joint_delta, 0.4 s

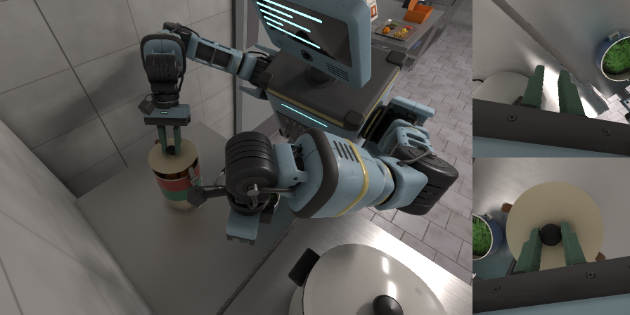R joints 151 47 -100 101 -72 74 15, 551 -191 231, 32 28 -91, 64 -77 -1, 26. L joints 143 16 -92 59 107 -105 -15, 600 126 253, 1 0 -100, -86 -50 -1, 20. Torso joints 377. Base. Camera 762 252 713, -48 -45 -75, -68 74 0

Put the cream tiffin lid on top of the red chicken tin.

R472512490527471470512474 L500500500500500500500500 B500500500
